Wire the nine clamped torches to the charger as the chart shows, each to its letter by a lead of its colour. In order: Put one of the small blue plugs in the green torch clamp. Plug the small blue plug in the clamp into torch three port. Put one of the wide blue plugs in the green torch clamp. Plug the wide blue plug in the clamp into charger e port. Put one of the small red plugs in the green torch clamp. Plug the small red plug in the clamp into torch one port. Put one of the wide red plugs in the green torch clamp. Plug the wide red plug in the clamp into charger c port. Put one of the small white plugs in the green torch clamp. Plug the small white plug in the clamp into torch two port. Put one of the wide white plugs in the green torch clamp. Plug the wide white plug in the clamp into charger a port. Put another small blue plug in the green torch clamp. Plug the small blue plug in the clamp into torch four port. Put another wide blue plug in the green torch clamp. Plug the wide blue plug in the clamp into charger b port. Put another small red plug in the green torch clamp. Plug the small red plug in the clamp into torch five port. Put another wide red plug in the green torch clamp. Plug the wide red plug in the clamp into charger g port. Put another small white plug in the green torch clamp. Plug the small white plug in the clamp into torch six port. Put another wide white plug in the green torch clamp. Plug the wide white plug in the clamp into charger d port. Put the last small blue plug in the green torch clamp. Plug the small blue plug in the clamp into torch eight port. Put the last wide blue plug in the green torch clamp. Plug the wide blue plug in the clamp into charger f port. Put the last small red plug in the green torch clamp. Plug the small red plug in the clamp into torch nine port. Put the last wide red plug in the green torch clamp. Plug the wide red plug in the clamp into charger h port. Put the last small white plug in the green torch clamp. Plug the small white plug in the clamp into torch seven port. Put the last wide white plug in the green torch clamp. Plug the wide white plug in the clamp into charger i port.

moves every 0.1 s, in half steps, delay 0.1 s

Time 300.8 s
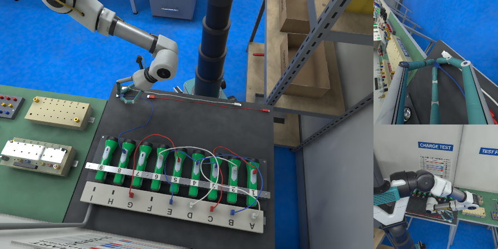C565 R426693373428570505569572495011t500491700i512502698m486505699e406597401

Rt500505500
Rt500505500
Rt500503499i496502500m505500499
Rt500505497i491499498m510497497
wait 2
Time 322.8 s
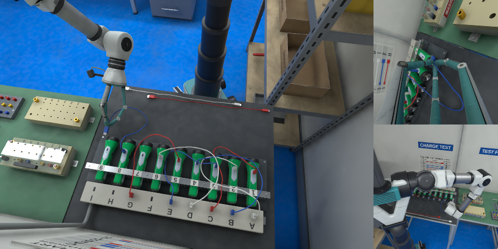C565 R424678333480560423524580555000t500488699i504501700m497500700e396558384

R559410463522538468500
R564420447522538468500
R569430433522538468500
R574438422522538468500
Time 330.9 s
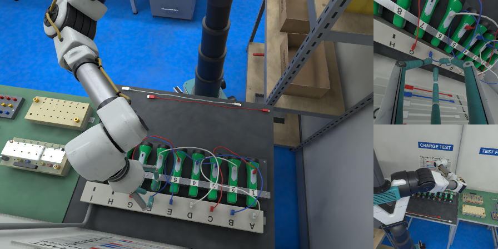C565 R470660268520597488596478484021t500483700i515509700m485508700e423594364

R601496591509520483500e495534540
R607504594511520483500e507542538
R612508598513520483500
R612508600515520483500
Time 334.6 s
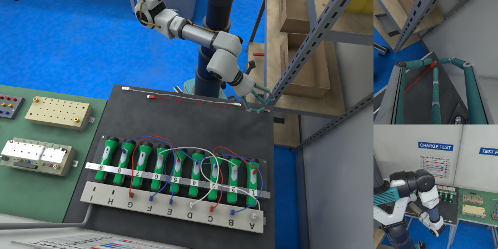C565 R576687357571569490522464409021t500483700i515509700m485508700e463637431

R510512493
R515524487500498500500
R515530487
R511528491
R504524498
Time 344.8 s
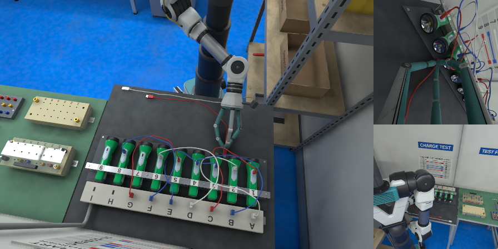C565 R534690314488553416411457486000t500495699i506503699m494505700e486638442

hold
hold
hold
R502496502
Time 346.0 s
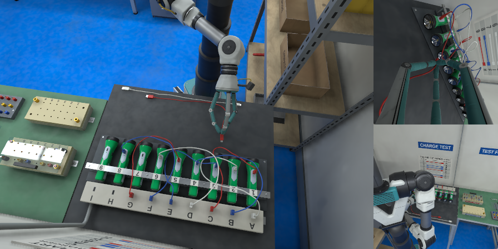C565 R528678326494560420416454472001t500495699i506504699m494505700e479634453

R370432526526468520500t500509497i489494496m512492495e351470493
R363438514526468520500t500511496i488493495m513491494e339462472
R356448503526468520500i487492495m514490494e330452457
R355456493526468520500e325438445
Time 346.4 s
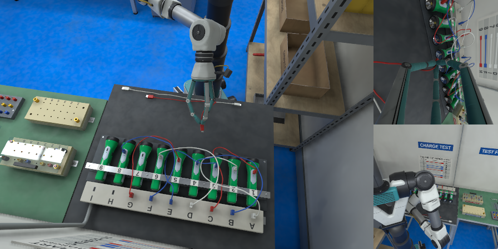C565 R508669330500570428428451452000t500495699i506503699m494505700e457629454

R352462485523468518500e323420439
R350466483523470518500t500510496i489494495m513491494e325400439
R350466481523470518500e331382440
R352466481523472518500t500508497i491495496m511492495e343364444
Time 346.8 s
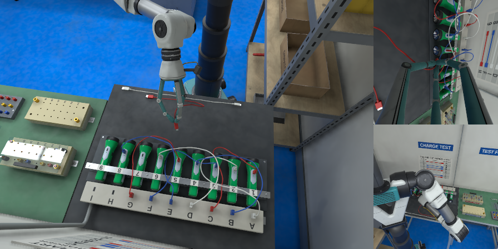C565 R484665329505579438442452434000t500495699i506503699m494505700e429618446

R354466479523470518500e360354448
R356468477523470518500e387360458
R360470474524470520500t500510497i489495496m512492495e428400473
R368474472522470520500t500511496i488494495m514491494e465446485
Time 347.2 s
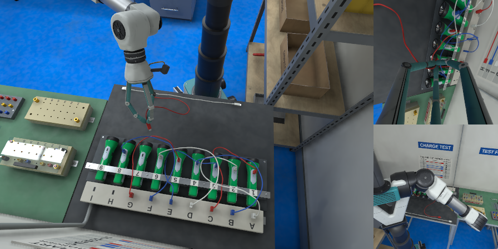C565 R460661327506586450459456420001t500495699i506503699m494505700e407597439

R383484469522466520500i487493495e489486481
R399494463520462523500e496506468
R415502458520460523500e492504448
R424508454518458525500e491504436
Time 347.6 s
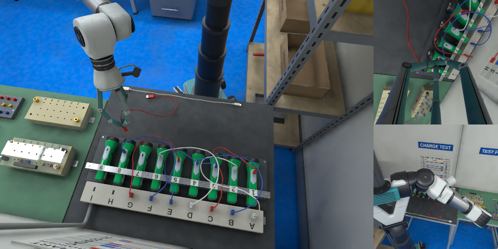C565 R441659322505592461480462410000t500495699i506502699m493505700e402591436

R432512451518456525500e484490425
R436516453518456525500t500510496i489495495m513491494
R446518452520458525500
R455522455524460524500t500508497i491496496m511492495
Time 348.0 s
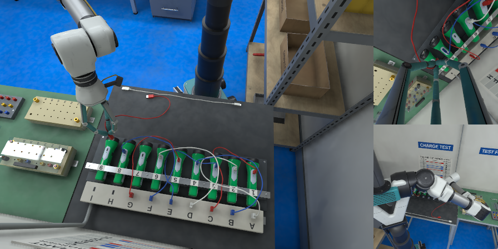C565 R430662316501596471506471405000t500495699i506502699m493505700e400590425

R469524458528466524500
R483528463534470526500
R496528470534476526500
R502526474534482524500
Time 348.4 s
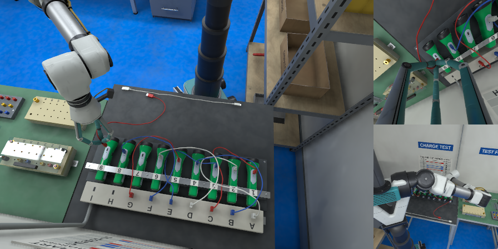C565 R424666310493599485527488405001t500495699i506502699m493505700e396581408

R504522480532486522500t500510497i489495496m513491495
R501512486523492514500t500509497i490495496m511492495
R496504494513496509500i489495496m512491495
Rt500510496i488494495m514491494
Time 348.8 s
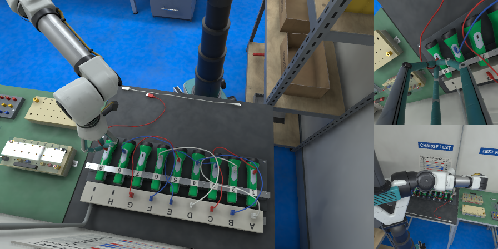C565 R424670307482598500535506406000t500495700i506503699m493505700e397567385

Rt500508497i491496496m511492495
hold
hold
hold
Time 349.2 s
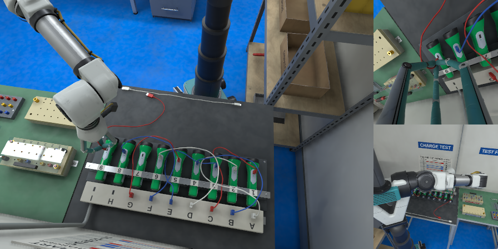C565 R424671307482598501535508407001t500495700i506503699m493505700e397565383

R506506506500498506500
R509512509499496512500e509500481
R509512509499496512500e507502485
R506506506499498508500e504502494
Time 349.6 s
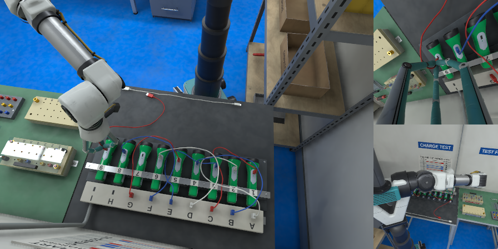C565 R424672308478598501536509407001t500495700i506503699m493505700e398565381

R502500506
hold
hold
hold
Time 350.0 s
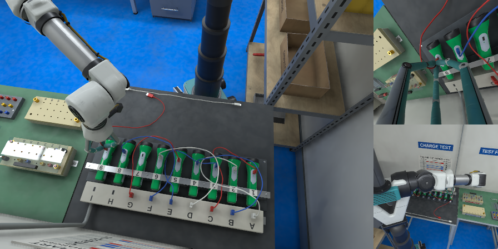C565 R424672308476597501536509407001t500495700i506503699m493505700e398564380

hold
hold
R500496504
hold
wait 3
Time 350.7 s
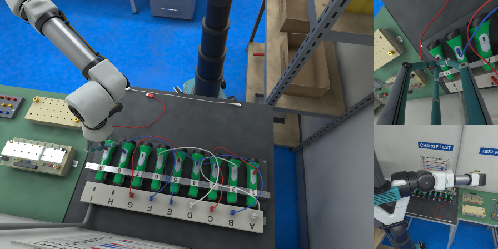C565 R424672308476597501536509407001t500495700i506503699m493505700e398564380

R502500500
R502502500
R502508502
R498510506500500496500
R497512508499500490500
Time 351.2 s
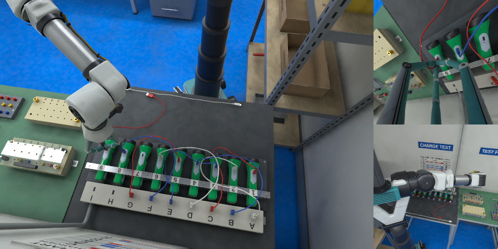C565 R424673308476597501536509407001t500495699i506503699m493505700e399565380

R495512508501500484500t500509497i490495496m512492495
R495516508501500482500t500510496i488494495m513491494e492468503
R497518508501500486500t500511496i487493495m515490494
R499520510
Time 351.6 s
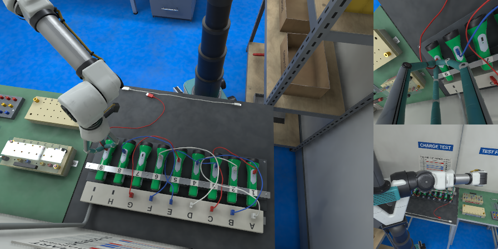C565 R424674308483599500536506407000t500495699i506503698m493505700e398562381

hold
hold
hold
R500504506
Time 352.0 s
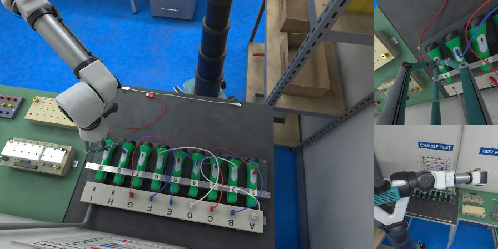C565 R424675308485599500537505407000t500496699i505503698m493505700e397560381

R500496504t500509496i489494496m514491494
Rt500505498i493497498m509494496
R502496504t500496499i501501499m501498498
R502496504t500491501i506504501m495502500
Rt500491501i507505501m494503500
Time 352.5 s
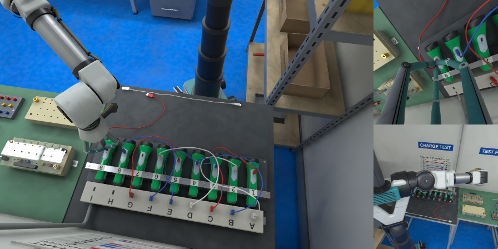C565 R424675308486599500537506407001t500494699i506503699m493505700e397560381

hold
Rt500498500m498501500
hold
R502492504t500498500i501501500m499501500
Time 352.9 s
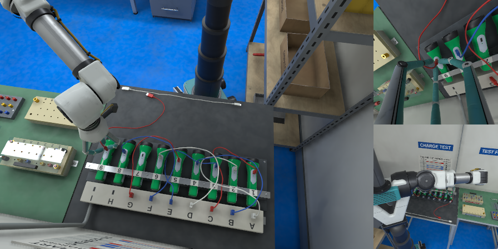C565 R424675308486599501537506407017t500485700i513508700m487508700e397560380

R506472504496500498500e492524531
R510446505492500497500t500498500i501501500m499501500e486546559
R515424513485498493500i501500500m499500500
R516412523479496492500t500498500i502501500m498501500
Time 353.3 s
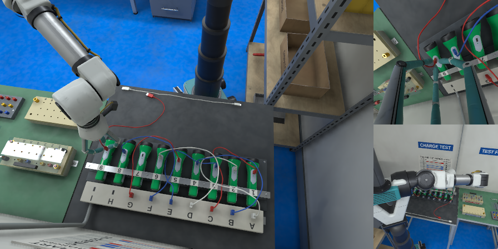C565 R426671308487599498537503407020t500483700i514508700m486509700e396562384

R523420540475492494500t500498500i502501500m498501500
R533434560472486496500e498578637
R546462585474478502500e511584644
R558484604476470506500e525594651
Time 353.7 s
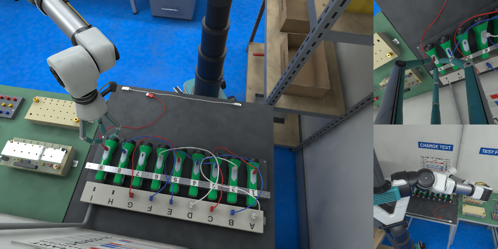C565 R430659313491598485541490410024t500481700i516509700m484509700e394574402

R567502613481466511500e537590642
R571514615485466515500e544578629
R570520607494466521500e543566597
R565524597504468524500e539554559
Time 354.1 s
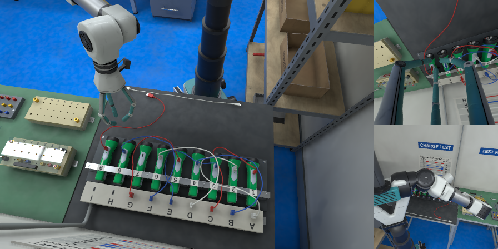C565 R439660329489596473557484420025t500481700i516509700m484509700e399588425

R559526586512470527500e565590541
R554526576520472531500e595622531
R554528572524472532500e593618513
R558526572527472534500e563580483
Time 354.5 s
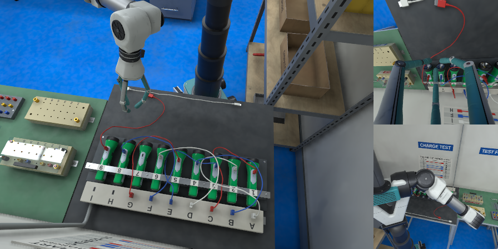C565 R447664343480595476571498430025t500481700i516509700m484509700e408601434

R555528570527472534500
R551528568527474534500
R543524561524478530500e510518443
R542520549520480525500e479486407
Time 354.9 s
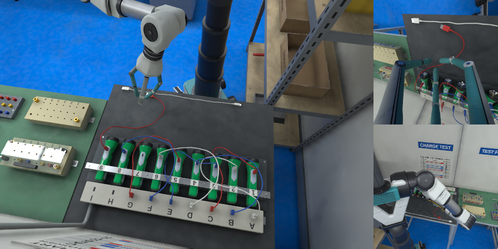C565 R455668355465593485579521442025t500481700i516509700m484509700e416611430

R537516541517484519500e449440355
R527514536515486517500e435414330
R510510527511492513500e452424367
Re472450424
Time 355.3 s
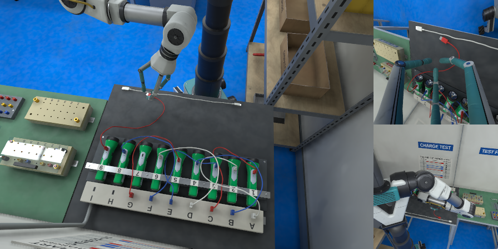C565 R460671361456589489581534453025t500481700i516509700m484509700e412607411

hold
hold
hold
hold
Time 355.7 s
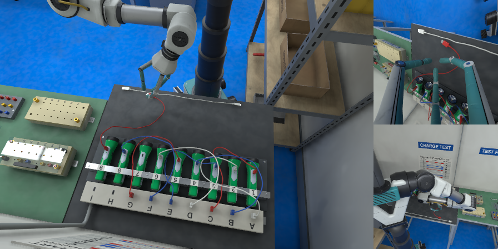C565 R460671363454588491580537454025t500481700i516509700m484509700e409602402

R502498502
hold
hold
R504500502
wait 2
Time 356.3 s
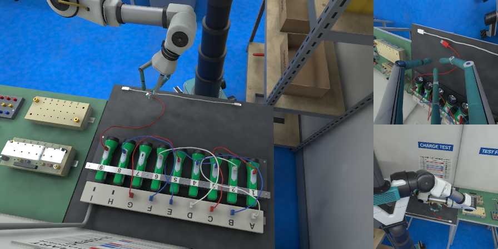C565 R460672363454588491581537454025t500481700i516509700m484509700e409602402

hold
R504500504502500500500e495488490
R513506511506498504500e496472440
R514512523513496511500e502454390
R512516529517494517500e511444357
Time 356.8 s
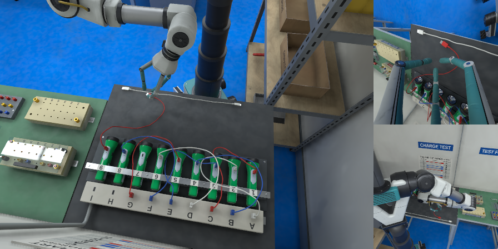C565 R460672363454588492581538454025t500481700i516509700m484509700e409601400

R507520534522494520500e525444354
R503522538524494522500e538454367
R503526536526496522500e547468384
R500536530530496524500e553488408
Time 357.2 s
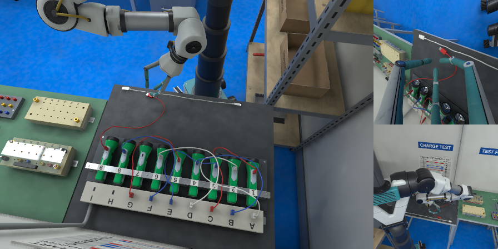C565 R462675368446584498578549462025t500481700i516509700m484509700e413595379

R500546522534496524500e557504428
R497558512538496523500e558516443
R496560506538498521500e555518454
R498544502527500514500e540512469
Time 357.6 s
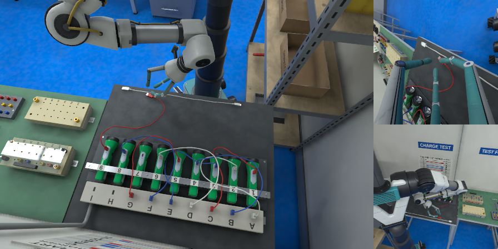C565 R461683373434574512570567475025t500481700i516509700m484509700e425597364

hold
hold
R500500504502500500500
hold
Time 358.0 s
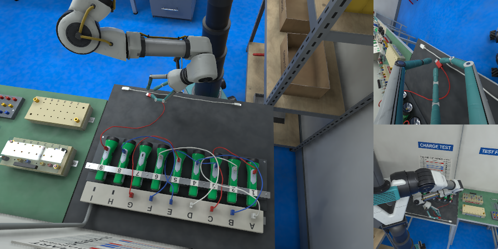C565 R460687374430570518567572482025t500481700i516509700m484509700e428598362

hold
R492512497e497488492
R483524493e497484488
R481528493e499484488
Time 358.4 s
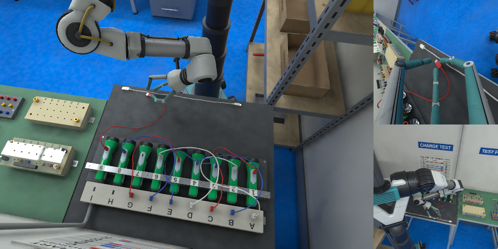C565 R460687373431570519567572482025t500481700i516509700m484509700e428598361

R488522495
R493512492
R495506488
R495504490
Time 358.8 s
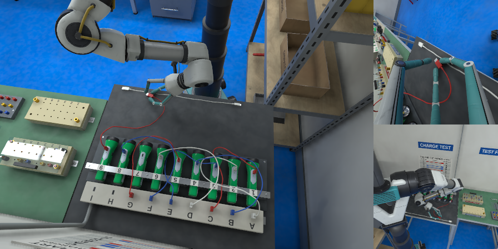C565 R457691372430569519567572482025t500481700i516509700m484509700e428596360

R498506494
R498508498
R500510502
hold
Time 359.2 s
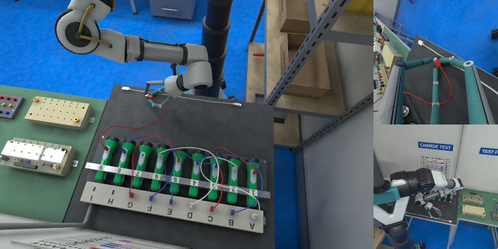C565 R457692371431570519567572482024t500481700i517508699m484508699e428596360

hold
Ri500504501m499504501
Rt500503500i497503501m502502501
Rt500506500i495501501m504501501
hold
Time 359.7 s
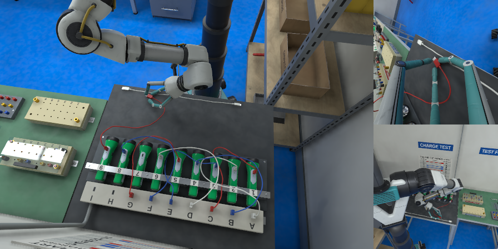C565 R457693371431570519567572482021t500483700i516506699m484506699e429596360

R496504502t500506500i495501501m505500501
Rt500505500i498503500m501503500
Rt500506500i499503500
Rt500506500
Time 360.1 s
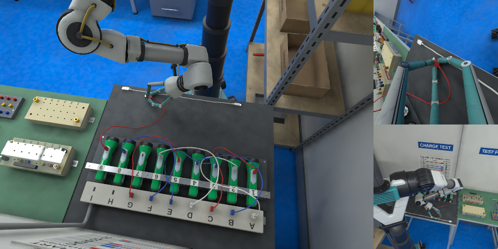C565 R457693371431570519567572482012t500491700i514504699m487504699e428596360

Rt500506500
Rt500503498i495501499m505501499
Rt500506496i489498497m510497497
R500500502t500505497
R500492504m509498498
R500482502500498500500
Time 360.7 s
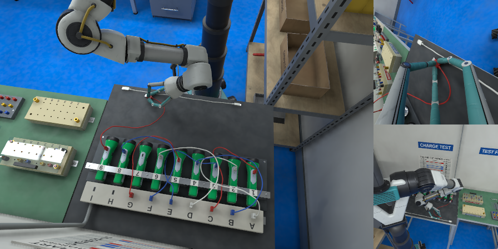C565 R457693371431569519567572482008t500495698i513504699m488504698e428596360

R496472500500486500500
R492466495500470500500t500502500i490497497m510497497
R483468489500458500500
R477474482500452500500
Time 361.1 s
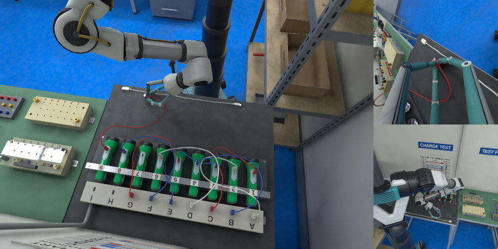C565 R456690370429570513569572488007t500497698i513505699m488505699e427595360

R470480476500448502500
R468486472500448502500
R464490471498448502500
R462490469498448500500
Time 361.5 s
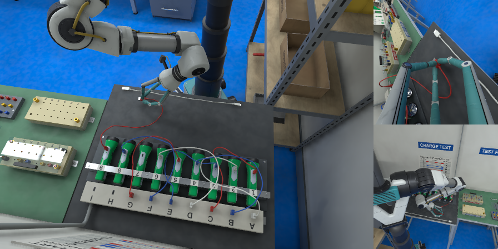C565 R451687364428569493569572507007t500497698i513505699m488505699e425592360

R462490469500446500500
R462490469500446500500i489498497m511497497
R461490467500446500500t500501500
R461490467500446500500m510498497
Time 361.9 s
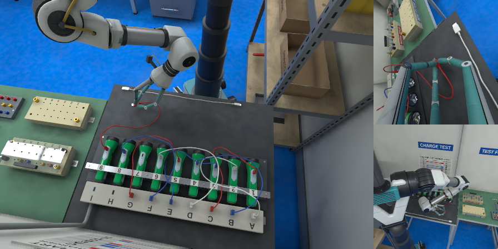C565 R445686357433570473565572526007t500497698i513505699m488505699e419588362

R459492467500446500500i490498497
R457492467500446500500
R455494465498448500500
R455496465498448500500
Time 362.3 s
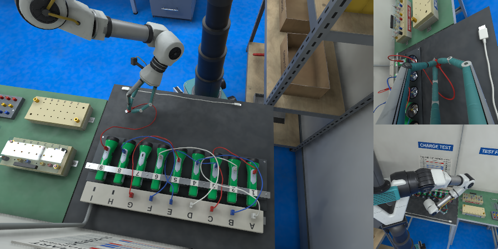C565 R439685350445570454553572546007t500497699i513505699m488505699e410578367

R455500463498446500500i489498496
R455502461500446500500
R453504459500446500500
R453504459500446500500i489499497
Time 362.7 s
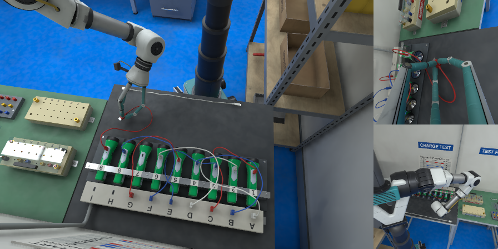C565 R433685343458569441540572557007t500497699i513505699m488505699e405570371

R451506460500446500500
R451504460500446500500m511498496
R451504460500446500500
R451504460502446500500
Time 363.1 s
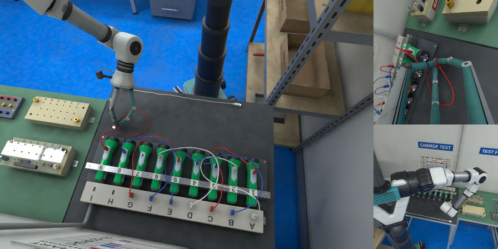C565 R427686336476569432522572565007t500497699i513505699m488505699e400560376

R451504458502446500500
R453504459502450500500
R464504471502464500500
R479502486502478500500
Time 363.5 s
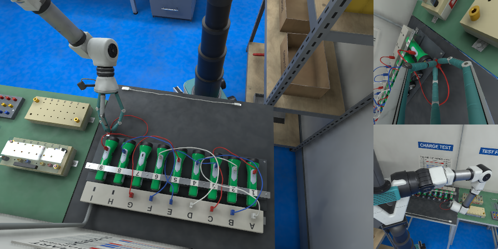C565 R421687329496569428503572569007t500497699i513505699m488505699e396552380

hold
hold
hold
hold
